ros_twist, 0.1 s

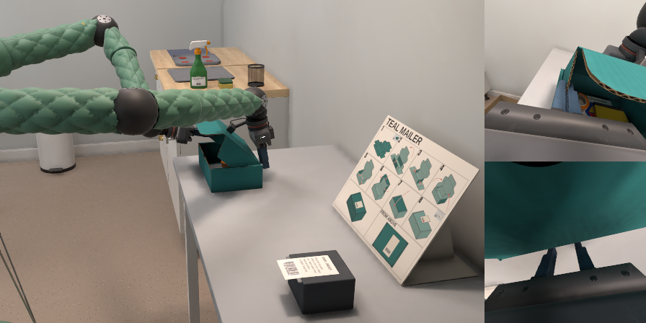R 1020 -24 52, 18 0 -98, 1 100 0, 35. L 873 125 110, 97 3 -24, 4 -100 3, 2. Base. Camera 596 -1660 700, 20 91 -36, 98 -21 0

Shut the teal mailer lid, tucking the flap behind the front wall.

right_twist: {linear: {x: -0.047, y: 0.003, z: -0.019}, angular: {x: 0.00, y: 0.00, z: 0.00}}
right_gripper: {position: 0.035}
left_twist: {linear: {x: 0.000, y: 0.000, z: 0.000}, angular: {x: 0.00, y: 0.00, z: 0.00}}
left_gripper: {position: 0.000}
cmd_vel: {linear: {x: 0.000, y: 0.000}, angular: {z: 0.00}}
